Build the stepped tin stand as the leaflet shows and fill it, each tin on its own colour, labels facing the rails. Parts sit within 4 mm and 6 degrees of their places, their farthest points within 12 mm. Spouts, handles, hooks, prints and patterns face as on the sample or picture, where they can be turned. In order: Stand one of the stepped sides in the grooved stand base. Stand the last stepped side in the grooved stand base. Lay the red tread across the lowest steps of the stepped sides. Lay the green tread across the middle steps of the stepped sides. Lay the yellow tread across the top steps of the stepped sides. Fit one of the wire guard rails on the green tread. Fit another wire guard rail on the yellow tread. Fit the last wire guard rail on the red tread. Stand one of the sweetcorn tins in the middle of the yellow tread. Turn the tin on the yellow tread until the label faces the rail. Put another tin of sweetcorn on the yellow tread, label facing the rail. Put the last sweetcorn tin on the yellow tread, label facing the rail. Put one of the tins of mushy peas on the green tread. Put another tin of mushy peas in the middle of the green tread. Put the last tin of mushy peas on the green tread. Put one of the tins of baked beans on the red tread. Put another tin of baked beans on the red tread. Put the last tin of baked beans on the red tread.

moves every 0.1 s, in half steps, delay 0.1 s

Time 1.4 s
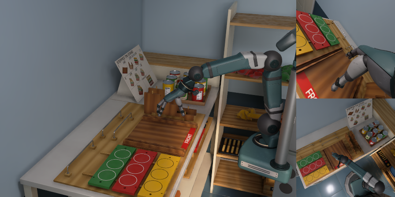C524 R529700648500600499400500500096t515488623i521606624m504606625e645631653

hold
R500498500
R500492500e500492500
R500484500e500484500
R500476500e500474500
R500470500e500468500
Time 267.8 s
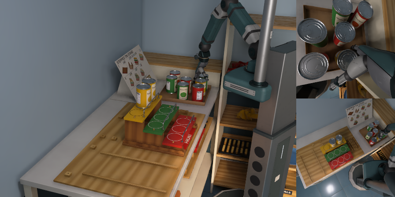C524 R592717797527580446465560571096t521487623i526640601m504645609e613585763

hold
hold
hold
Rt499507501i498494506m500490507
Rt497517503
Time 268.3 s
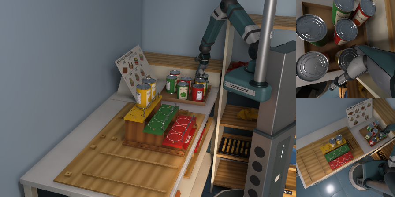C524 R592719797527580446464560572096t521488623i526639602m504645610e613585763

Rt497533504i499494506m500491506
Rt499534503i499493506
Rt505533500i499492506m500498501
Rt506527498i499490507
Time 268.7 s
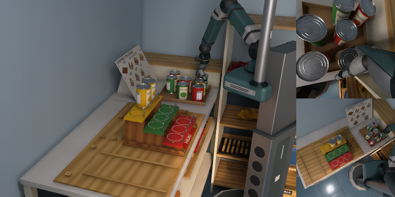C524 R592719797527580446464560572096t518521628i524631610m504634617e613585763

Rt505526495
Rt504525494
Rt503524493i499493505
Rt501523493
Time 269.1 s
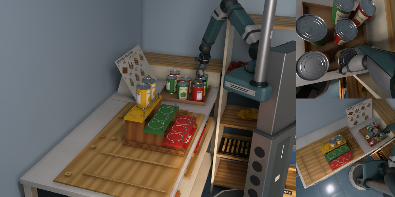C524 R592719797527580446464560572084t521532627i524629611m504634617e614585763

Rt500525492
Rt499527491
R498498499
R500486500
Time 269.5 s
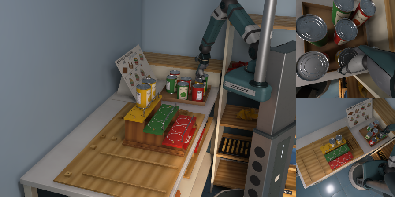C524 R592719797527580446464560572083t519534626i523630611m504634617e614585763

R499466502
R499438502
R500414500
R499404497
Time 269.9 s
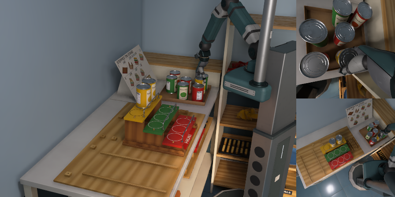C524 R592710797527580446465560572083t518534626i524631610m504634617e616578758

R495404496
R487406484
R480410470500498500500
R470418453
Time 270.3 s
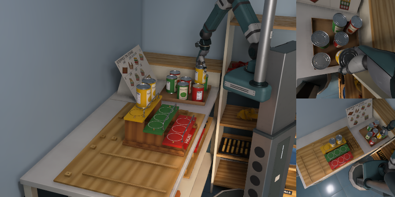C524 R590690795527580446464560572083t518534626i524631610m504634617e620567747

R461426438500498500500
R454434429500496500500
R448442422
R446450417498496499500
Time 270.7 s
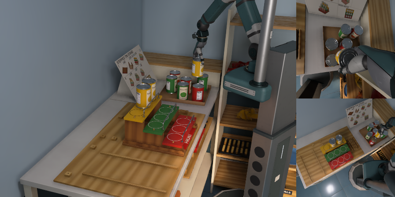C524 R582676781528580447462560571083t517534626i524631610m504634617e621559734

R442456415
R441458413500496500500
R441456413
R442456411500496500500
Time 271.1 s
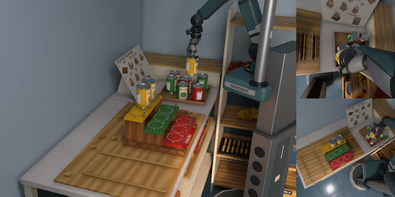C524 R570667763530580448461560569083t517534626i524631610m504634617e621555722

R442458411500496500500
R441460413500496500500
R441458413
R439458412502496501500
